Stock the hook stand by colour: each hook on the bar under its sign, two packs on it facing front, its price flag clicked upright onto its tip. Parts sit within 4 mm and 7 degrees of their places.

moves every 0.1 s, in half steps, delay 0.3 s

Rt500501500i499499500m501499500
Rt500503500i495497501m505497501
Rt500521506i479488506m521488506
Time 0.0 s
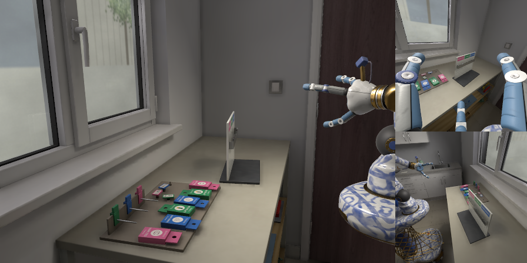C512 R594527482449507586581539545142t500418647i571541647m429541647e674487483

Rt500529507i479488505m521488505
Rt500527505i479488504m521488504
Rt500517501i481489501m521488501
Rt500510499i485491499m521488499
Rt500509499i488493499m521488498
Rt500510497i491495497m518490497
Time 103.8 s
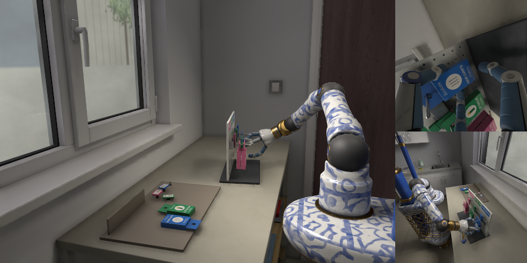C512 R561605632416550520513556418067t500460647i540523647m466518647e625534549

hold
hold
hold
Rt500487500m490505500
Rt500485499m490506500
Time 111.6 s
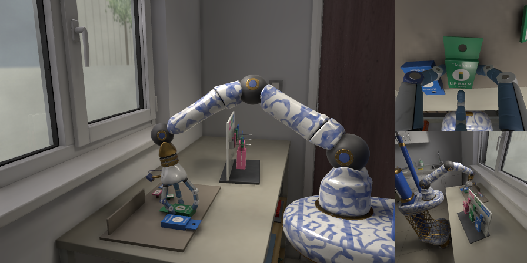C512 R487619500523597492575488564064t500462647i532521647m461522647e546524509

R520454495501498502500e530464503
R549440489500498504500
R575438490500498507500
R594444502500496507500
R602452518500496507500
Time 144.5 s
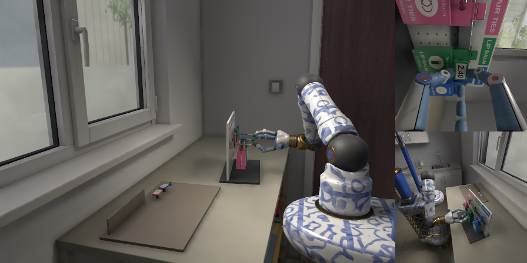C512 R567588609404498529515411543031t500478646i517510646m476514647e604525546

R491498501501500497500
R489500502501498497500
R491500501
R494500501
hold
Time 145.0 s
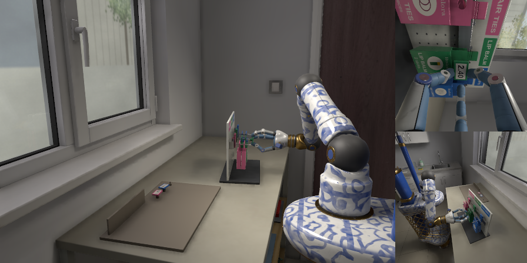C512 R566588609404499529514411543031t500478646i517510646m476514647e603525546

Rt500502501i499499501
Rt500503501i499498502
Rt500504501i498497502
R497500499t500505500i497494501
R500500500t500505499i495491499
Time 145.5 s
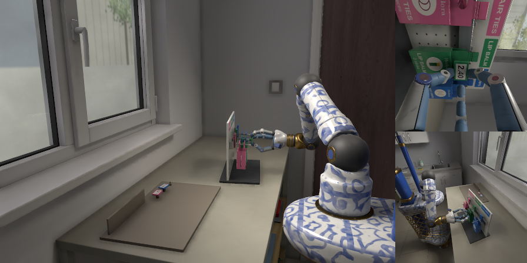C512 R565588610404499529513411543031t500478647i518511647m476514647e603525546

Rt500505497i494489496
hold
hold
Rt500501499i499498497
Rt500490499i507504499
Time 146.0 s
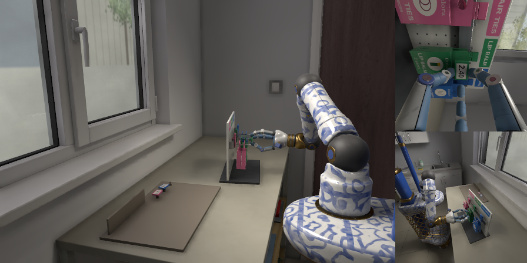C512 R566588610404499528513411543031t500478648i517511649m476514647e603525546

Rt500485498i510505499
Rt500485498i512506500
Rt500494500i507504501
Rt500503501i501500500
Rt500506501
Rt500506500
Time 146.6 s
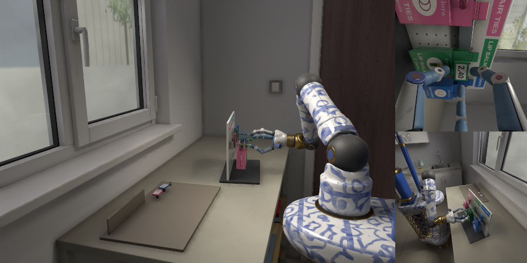C512 R565588610404499528513411543046t500465646i525515647m476514647e603525546

Rt500503500i499499499
hold
hold
hold
hold
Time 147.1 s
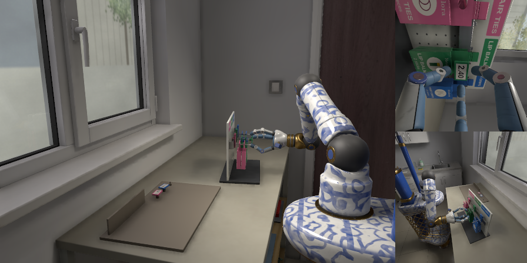C512 R565588610404499529513411543043t500470647i526515647m476514647e603525546

R502500499
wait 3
R524498490500500496500t500502499i497498499m503499499
R546494480498500489500t500509497i488493496m512494496
R556488462494502478500t500502499i497498499m503499499
R550484447491502470500t500509498i489494496m511494496
R536482432490502464500t500497502i505503502m493503502
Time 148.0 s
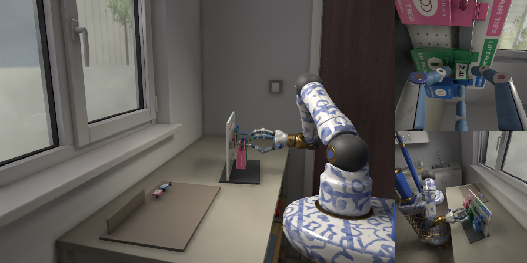C512 R567588609404500529512410543042t500470646i526515646m476514646e603524546

R525484425491502461500
R506484420490502460500
R489486418491502461500
R471488420491500461500
R459490420490500460500
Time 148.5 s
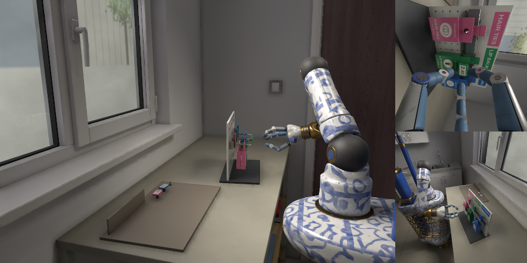C512 R579586595409527531491413549033t500474646i521512645m480511645e603508533

R448492421490502460500
R440492424491502461500
R431496427491500461500
R426498430490502460500
R418498433491502461500
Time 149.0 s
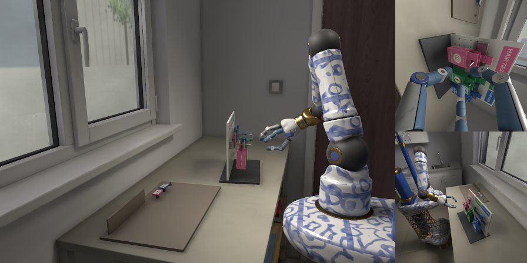C512 R571584574424558529464425556039t500472647i524514646m476513646e600489502

R412498434492504463500
R408502439493504465500
R404504441494504466500
R402506445495504468500
R400508446496504470500
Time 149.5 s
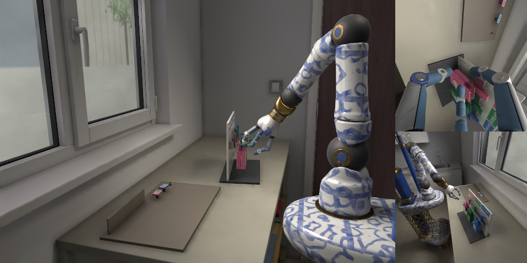C512 R552584556449583524443446562039t500472647i524514646m476513646e608484480

R399512448496504474500
R399514451496504477500
R399516456497504479500
R396518459498504480500
R396520462499504482500
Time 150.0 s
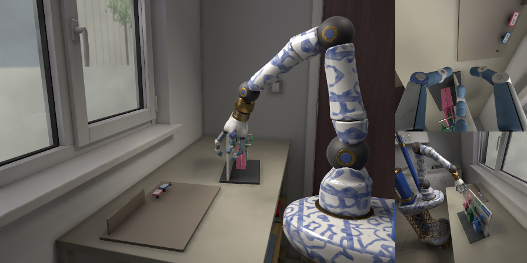C512 R527586541475594522433466566039t500472647i524514646m476513646e596485482

R393522466498504485500
R393526473500504488500
R394532479501502490500
R397538487501502490500
R396542497499504491500
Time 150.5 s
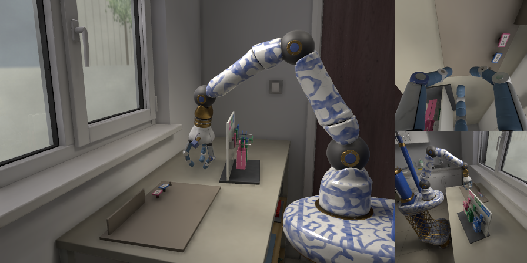C512 R500591531493598521430481569039t500472647i524514646m476513646e570494486

R402550512500504493500
R412554524501504495500
R432550531
R455540529502502499500
R477522521
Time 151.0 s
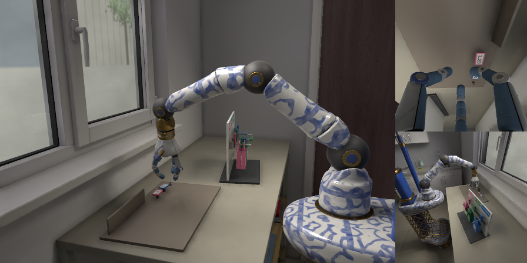C512 R473601528504598521431488571039t500472647i524514646m476513646e544516489

hold
hold
hold
hold
R498518501500498500500
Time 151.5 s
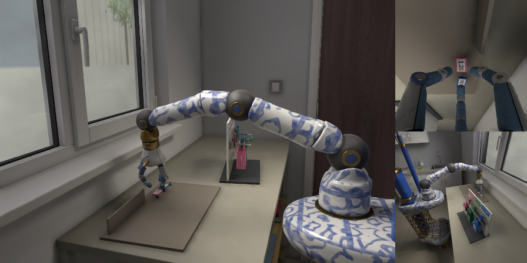C512 R463610534507597521432489572039t500472647i524514646m476513646e534534494

R499536503500494500500
R499540503
R500528500
R500514500
R500506500
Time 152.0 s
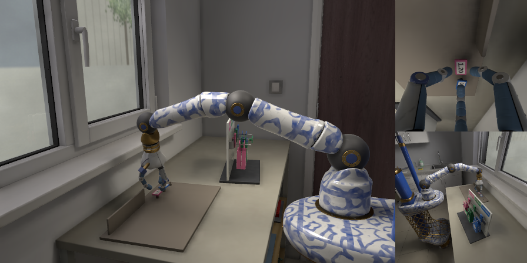C512 R463614534506597522431489571039t500472647i524514646m476513646e534535494

hold
hold
Rt500507500i492496500
hold
hold
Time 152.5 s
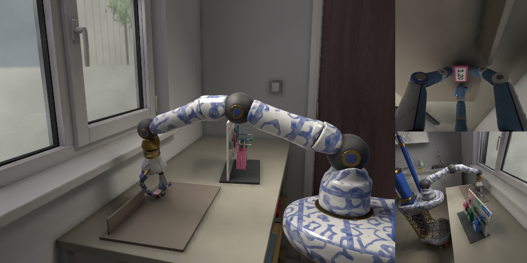C512 R463618534506597522430489571039t500472647i524514646m476513646e533537494

Rt500503500i496497500
Rt500505499i495496499
Rt500506498i494494498
Rt500508497i493492497
Rt500509497i492490496
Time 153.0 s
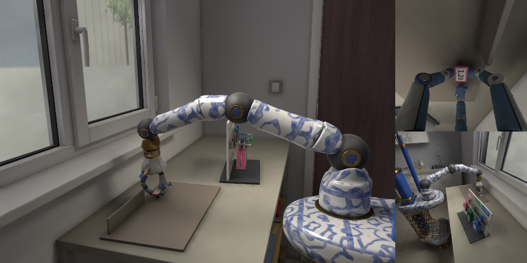C512 R463618534506597522430489571032t500477647i518512647m476513646e533536494

Rt500509496i491489495
Rt500510496i491488494
hold
hold
R500496500
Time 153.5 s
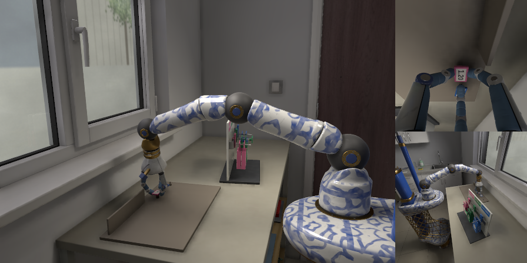C512 R463617534506597522430489571030t500478647i517511648m476513646e533536494

R500492500
R500484500
R502476499
R505456501
R513436502499500503500
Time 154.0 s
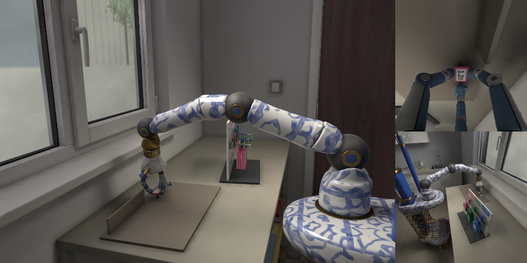C512 R463617534506597522430489571030t500479647i517511647m476513646e533536494

R535418507501500506500
R557410513501498509500
R578416521502498511500
R592432525502498511500
R601446528503500512500
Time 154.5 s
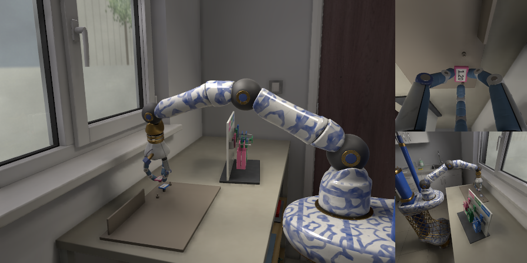C512 R467602535503597522430486570030t500479647i517511647m476513646e538526493

R607456531502500515500
R610464532504500519500
R613470533505500520500
R613476533504498523500
R612482536505498525500
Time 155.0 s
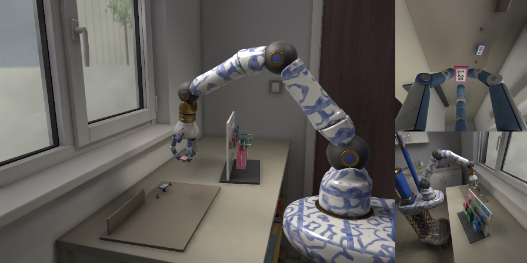C512 R492586542489596524432475569030t500479647i517511647m476513646e563499491

R615486536506500529500
R612490536508500533500
R601492533508500533500
R588496531509500530500
R580500529507500528500
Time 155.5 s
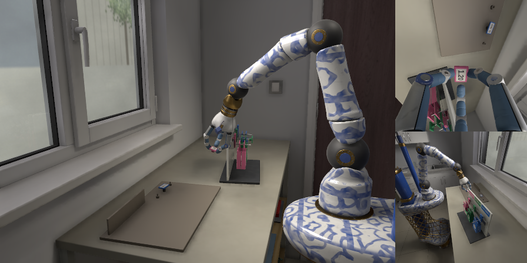C512 R520581551466589529440455566030t500479647i517511647m476513646e592486485

R577502528507498528500
R575502528509498530500
R574504530511498533500
R578506533511500538500
R578506537512500539500
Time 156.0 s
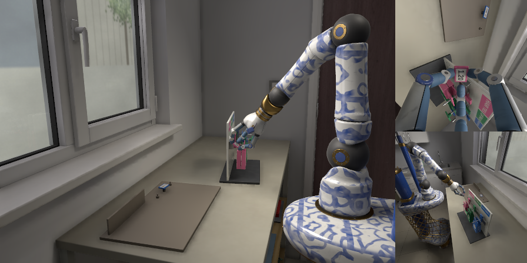C512 R542580558443574535455436562030t500479647i517511647m476513646e607484479

R575506539512500539500
R569510538512498539500
R567514539512498539500
R558520542512498539500
R546526545512500539500
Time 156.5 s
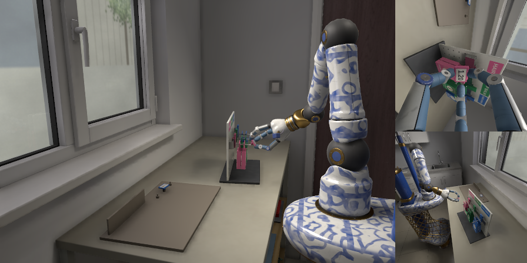C512 R562580567422547541480419555030t500479647i517511647m476513646e604485490

R521532543512498539500
R496536540512498539500
R477532528509498534500e511578589
R469524518506500526500e519554556
R478512506505500516500e516528527
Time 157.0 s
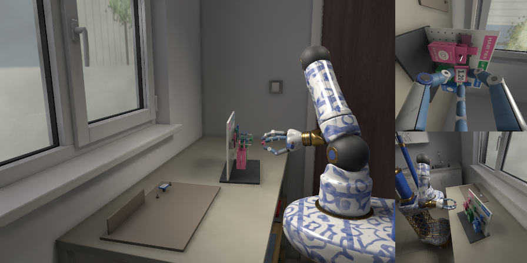C512 R573585578411514544509411545030t500479647i517511647m476513646e600501525

R489504502
hold
hold
hold
hold
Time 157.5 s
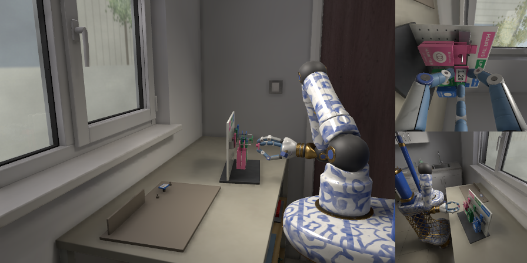C512 R569589582410497544523412541030t500479647i517511647m476513646e603514538

R487498498501498502500
R476498498504496502500
R474498499
R482498501
R487498501501500502500
R489500502
R492500502
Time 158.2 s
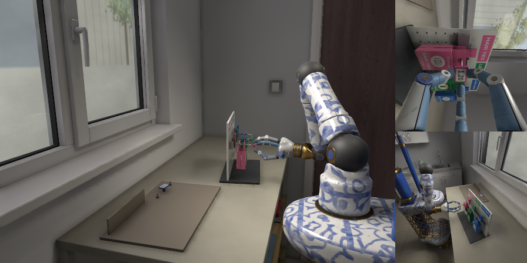C512 R565589582409496542523411540030t500479647i517511647m476513646e602514538

hold
hold
hold
R497500499
R493500500
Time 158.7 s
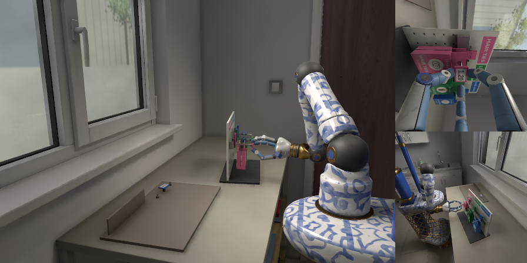C512 R562588582409495542524411540030t500479647i517511647m476513646e601514538

R491500501
R491500501
hold
hold
R498500501t500501500i500497499
Rt500501499i499496498
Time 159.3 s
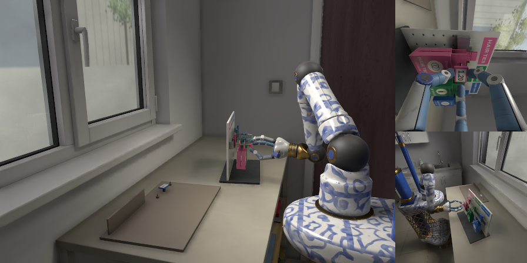C512 R561589582409495542524411540030t500479647i517511647m476513646e600514538

Ri499494497
R502500499t500503498i497492496
Rt500504498i496490496
R503500498t500506498i495489497
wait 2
R502500499
Rt500491500i508504500
Rt500484499i510506499
hold
Rt500494500i507505500
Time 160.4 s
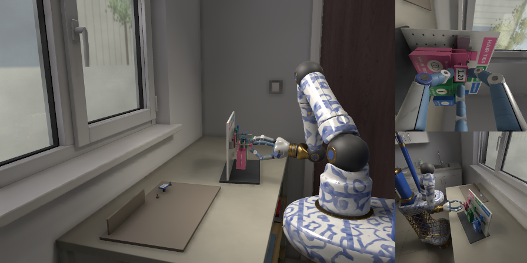C512 R561588582409495542524411540031t500478647i518511647m476513646e600514538

Rt500503500i501501500
Rt500506500i499499500
Rt500505500
hold
hold
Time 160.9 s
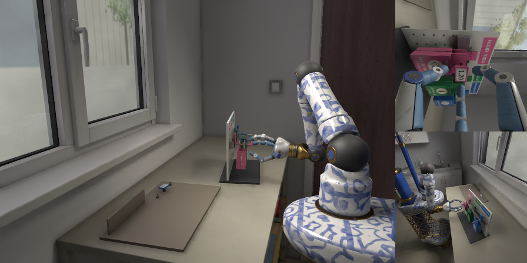C512 R561589582409495542524411540048t500465646i528517646m476513646e600514538

hold
R523498491501496497500t500497500i502501500m495504500
R545494478503490493500t500494500i505503500m492505500e542488496
R552490462509482488500e548480487
R544486448513474483500e543474479
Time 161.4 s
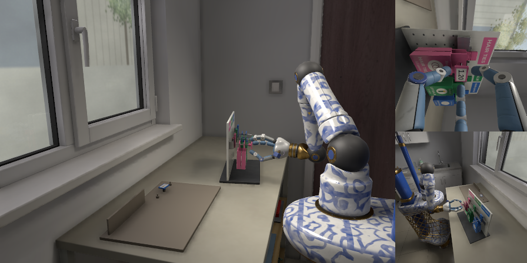C512 R561589582409495542523411540043t500470646i527515646m476513646e600514538

R528484437517468481500e534468468
R515482431517466481500e519464465
R495484429518466480500
R475486431518466480500
R457490435519468482500
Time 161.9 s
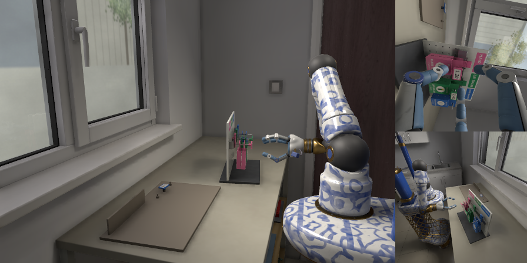C512 R572586569403504523504406534057t500464646i531518646m468518646e610509534

R444490441521468480500
R432492448521468480500
R425494452522470482500
R419498458524472481500
R414500461525472480500
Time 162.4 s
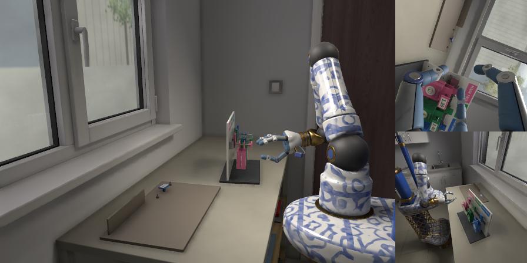C512 R562583552402520498480403515057t500464646i532518646m468518646e606499523

R409502464525476480500
R403502467528478481500
R396504471530480480500
R391506474530482480500
R387510479530488480500
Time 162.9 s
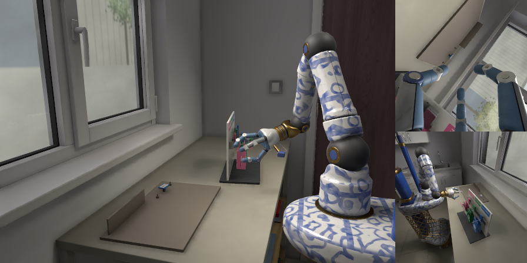C512 R540584541410538481463408487057t500464646i532518646m468518646e598492510

R385514483532492479500
R383518488532496479500
R385520494532498479500
R386524500531502477500
R387530507530506475500
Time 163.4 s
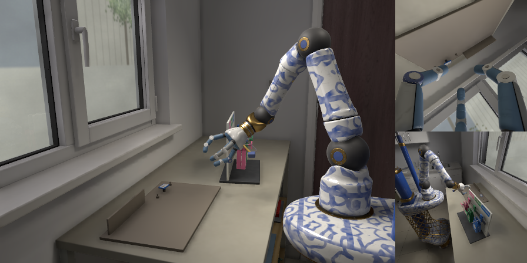C512 R511587535422560483451423458057t500464646i532518646m468518646e590490500

R388536516530510475500
R393542527529512474500
R403550540527514472500
R415556549526514473500
R437552547522514478500
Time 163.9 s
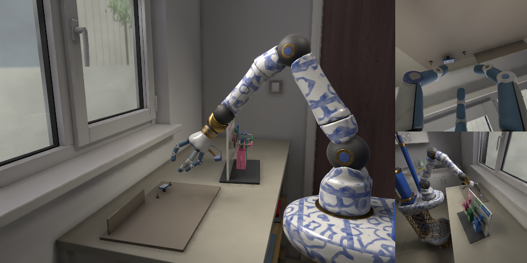C512 R482596537437577502436449443057t500464646i532518646m468518646e574494498

R460542542518512483500
R483524526510508489500
hold
R502502503
hold
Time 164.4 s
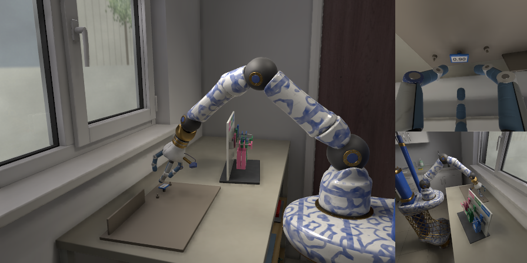C512 R466608548455586522422474443057t500464646i532518646m468518646e549511489

R501504502
R497520502500498500500e490514503
R491536505500494500500
R491540505
R497530502
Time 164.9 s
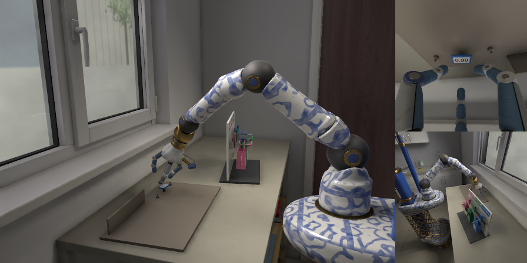C512 R466609549455587523422475443057t500464646i532518646m468518646e547513488

R502516499
hold
R500500500
hold
Rt500506500i493496500
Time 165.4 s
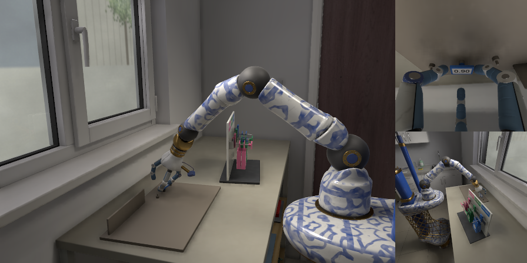C512 R464616550455587522423475441057t500464646i532518646m468518646e544517491

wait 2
Ri494496500
Rt500504500i493494499
Rt500505501i491492499
Rt500507500i490491497
Rt500508499i489489496
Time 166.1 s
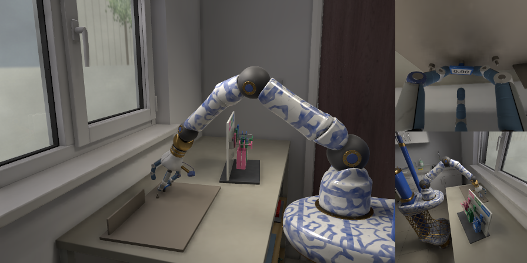C512 R464616550455587522423475441051t500468646i527516647m468518646e544517491

Rt500509497i490488494
Rt500510496i492487494
hold
R500500500
hold
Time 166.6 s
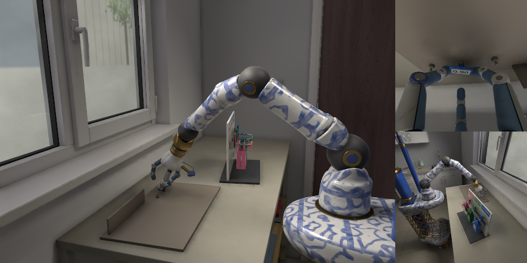C512 R464616550455587522423475441048t500469648i524516648m468518646e544517491

hold
R502496499
R501490497
R501484497
R501478497
R511470491496506500500
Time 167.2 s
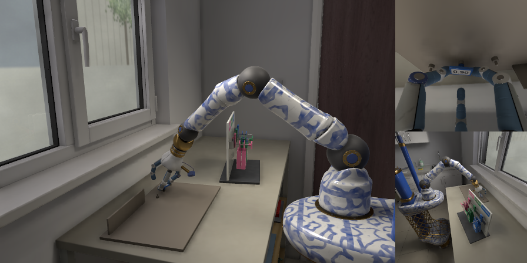C512 R465616550455587522423475441048t500469647i524516647m468518646e544517491

R524462481490512503500
R542458465482518506500
R559458455476524507500
R573462459475528508500
R578464467474528506500e563446485
